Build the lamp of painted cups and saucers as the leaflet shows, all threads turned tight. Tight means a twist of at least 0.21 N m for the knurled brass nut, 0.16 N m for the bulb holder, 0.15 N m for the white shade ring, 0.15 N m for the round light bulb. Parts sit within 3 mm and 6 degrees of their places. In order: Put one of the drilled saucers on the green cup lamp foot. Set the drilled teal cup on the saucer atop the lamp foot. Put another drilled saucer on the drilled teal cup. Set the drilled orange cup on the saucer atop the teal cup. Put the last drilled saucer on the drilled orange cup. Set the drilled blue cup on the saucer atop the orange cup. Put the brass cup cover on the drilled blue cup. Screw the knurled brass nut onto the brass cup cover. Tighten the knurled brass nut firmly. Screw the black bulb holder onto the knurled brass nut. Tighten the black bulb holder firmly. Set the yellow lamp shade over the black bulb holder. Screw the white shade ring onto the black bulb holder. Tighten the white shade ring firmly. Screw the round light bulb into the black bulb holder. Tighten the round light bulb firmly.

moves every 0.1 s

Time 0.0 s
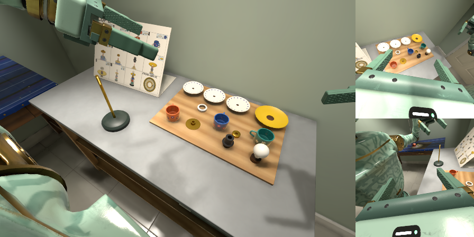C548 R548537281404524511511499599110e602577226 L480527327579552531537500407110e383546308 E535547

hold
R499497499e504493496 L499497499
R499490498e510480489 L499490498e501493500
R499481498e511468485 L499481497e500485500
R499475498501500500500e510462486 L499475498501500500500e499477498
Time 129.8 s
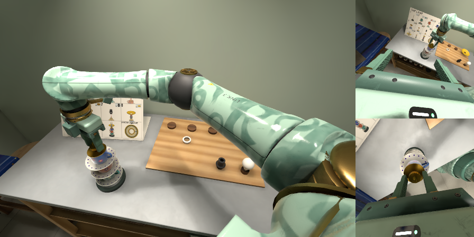C540 R429599331501600499592499461040e501545331 L391531247492552585600500510110e385548146 E461540

R501500500500450501500
R501500500500449501500
R501500500500449501500
R500500500500450500500
R500500500501450500500
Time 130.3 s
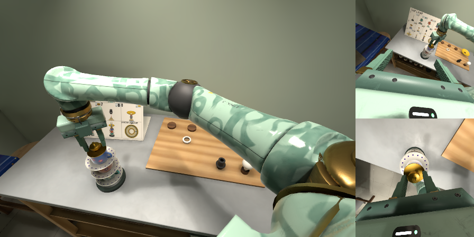C540 R429599331501600499589500546040e501551330 L391531247492552585600500510110e385548146 E461540

R500499500501450501500
R500500499500453501500
R501500499500471500500
R501500500500490500500
R500499500
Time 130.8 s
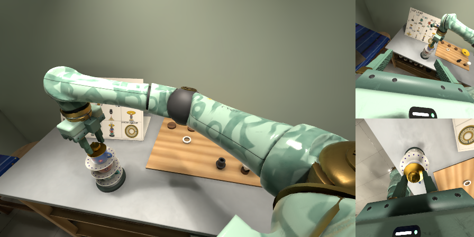C540 R429599331501600499535500594040e500555329 L391531247492552585600500510110e385548146 E461540

R500499500500501500460
hold
R501500501
hold
R501500501500504500500
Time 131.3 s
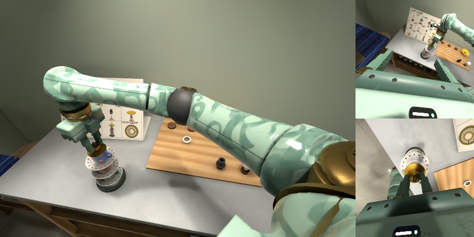C540 R429599331501600499535501594027e500555329 L391531247492552585600500510110e385548146 E461540

R501500501500523500500
R501500501500544500500
R501500501500554499500
R501500501500555499500
R501500501500555499500
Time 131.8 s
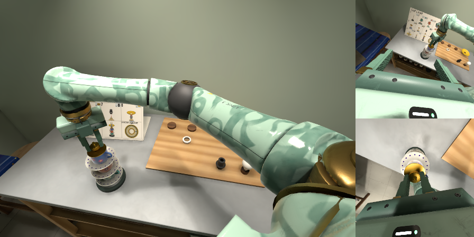C540 R428599331500600499590500544027e501551330 L391531247492552585600500510110e385548146 E461540

R501500501500556499500
R501500501500556499500
R501500501500555499500
R501500501499555499500
R501500501499556499500
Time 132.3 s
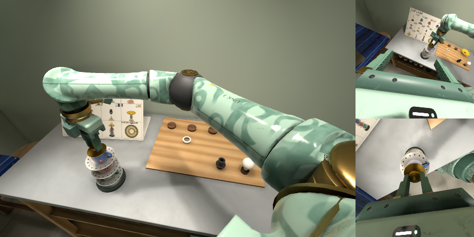C540 R428599331500600500583500445027e502545332 L391531247492552585600500510110e385548146 E461540

R501500501499556499500
R501500501499555499500
R501500501499555499500e499484500
R501500501499556499500
R501500500499556499500
